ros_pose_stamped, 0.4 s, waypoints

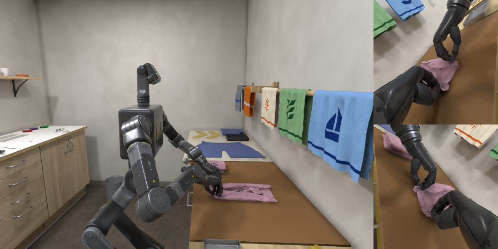R 360 -52 825, 20 17 -97, 72 64 26, 0, tips 16 46 121, 21 54 124, 4 58 125, -13 53 122, -28 55 110. L 368 67 815, 23 -21 -95, -69 65 -32, 0, tips 16 -44 121, 21 -58 124, 4 -60 124, -13 -56 122, -28 -58 109. Base. Camera 288 -1149 1390, -6 98 -18, 100 6 -1
right_pose: {position: {x: 0.3599, y: -0.0517, z: 0.8248}, orientation: {x: 0.404, y: 0.905, z: 0.121, w: 0.054}}
right_gripper: {position: 0.0000}
right_thumb: {thumb_x: 0.0156, thumb_y: 0.0460, thumb_z: 0.1209}
right_index: {index_x: 0.0209, index_y: 0.0545, index_z: 0.1239}
right_middle: {middle_x: 0.0040, middle_y: 0.0577, middle_z: 0.1246}
right_ring: {ring_x: -0.0129, ring_y: 0.0528, ring_z: 0.1221}
right_little: {little_x: -0.0280, little_y: 0.0549, little_z: 0.1096}
left_pose: {position: {x: 0.3684, y: 0.0666, z: 0.8150}, orientation: {x: -0.390, y: 0.907, z: -0.146, w: 0.065}}
left_gripper: {position: 0.0000}
left_thumb: {thumb_x: 0.0161, thumb_y: -0.0441, thumb_z: 0.1209}
left_index: {index_x: 0.0208, index_y: -0.0583, index_z: 0.1244}
left_middle: {middle_x: 0.0037, middle_y: -0.0598, middle_z: 0.1240}
left_ring: {ring_x: -0.0127, ring_y: -0.0565, ring_z: 0.1216}
left_little: {little_x: -0.0275, little_y: -0.0580, little_z: 0.1094}
base: {forward: 0.0000, left: 0.0000, turn_left: 0.000}

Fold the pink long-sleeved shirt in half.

right_pose: {position: {x: 0.3617, y: -0.0516, z: 0.8282}, orientation: {x: 0.404, y: 0.905, z: 0.120, w: 0.054}}
right_thumb: {thumb_x: 0.0172, thumb_y: 0.0545, thumb_z: 0.1173}
right_index: {index_x: 0.0206, index_y: 0.0484, index_z: 0.1216}
right_middle: {middle_x: 0.0043, middle_y: 0.0540, middle_z: 0.1228}
right_ring: {ring_x: -0.0129, ring_y: 0.0526, ring_z: 0.1220}
right_little: {little_x: -0.0280, little_y: 0.0548, little_z: 0.1096}
left_pose: {position: {x: 0.3684, y: 0.0667, z: 0.8169}, orientation: {x: -0.391, y: 0.907, z: -0.144, w: 0.064}}
left_thumb: {thumb_x: 0.0171, thumb_y: -0.0530, thumb_z: 0.1178}
left_index: {index_x: 0.0206, index_y: -0.0484, index_z: 0.1216}
left_middle: {middle_x: 0.0043, middle_y: -0.0548, middle_z: 0.1232}
left_ring: {ring_x: -0.0128, ring_y: -0.0538, ring_z: 0.1218}
left_little: {little_x: -0.0276, little_y: -0.0564, little_z: 0.1094}
base: {forward: -0.0001, left: 0.0000, turn_left: 0.000}
